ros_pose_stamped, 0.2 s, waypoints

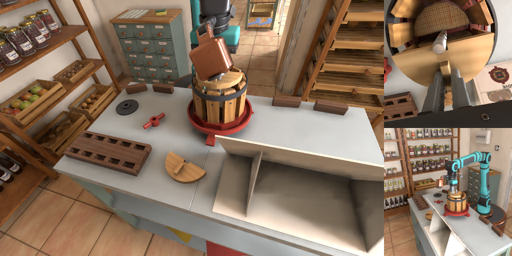R 727 -38 221, 0 0 -100, 41 91 0, 11. Camera 1179 -123 508, -68 0 -74, 11 99 -10
pose: {position: {x: 0.7266, y: -0.0384, z: 0.2213}, orientation: {x: 0.209, y: 0.978, z: 0.001, w: 0.000}}
gripper: {position: 0.0111}

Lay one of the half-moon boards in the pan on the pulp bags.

pose: {position: {x: 0.7258, y: -0.0372, z: 0.2030}, orientation: {x: 0.208, y: 0.978, z: 0.001, w: 0.000}}
gripper: {position: 0.0003}
